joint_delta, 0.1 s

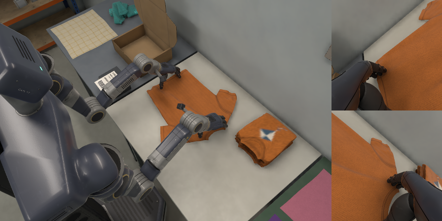R joints -24 18 16 89 -10 -68 7, 545 -127 14, 2 0 -100, 100 0 2, 96, tips 16 -8 123, 21 106 124, 4 107 125, -13 107 122, -28 104 102. L joints 6 22 -7 84 2 -67 1, 574 204 15, 2 0 -100, -100 0 -2, 96, tips 15 8 123, 21 -106 124, 4 -107 125, -13 -107 121, -28 -104 103. Torso joints 568. Base. Camera 117 -515 1046, 27 48 -83, 80 -60 -8

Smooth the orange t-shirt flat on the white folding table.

R486451496555504485517499t500500500i500500500m500499500r500500500l500501500 L505452501558498486494500t500500500i500500500m500502501r500500500l500498500 B500500500
